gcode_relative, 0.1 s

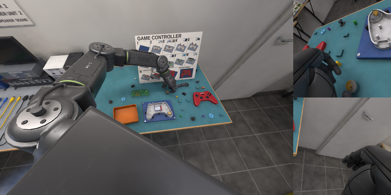R 350 -456 290, 0 0 -100, 100 0 0, 81, tips 13 -10 103, 18 89 104, 3 89 105, -11 90 102, -24 88 86. L 516 91 31, 0 0 -100, 14 99 0, 19, tips 14 -17 90, 14 -61 92, 5 -37 62, -8 -34 55, -18 -33 50. Base. Head 29 59. Camera 113 31 570, 45 25 -85, 48 -88 0

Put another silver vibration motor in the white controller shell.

T2 G91 G1 X-0.3 Y0.6 Z-6.2 A0.0 B0.0 C1.3 S19.7
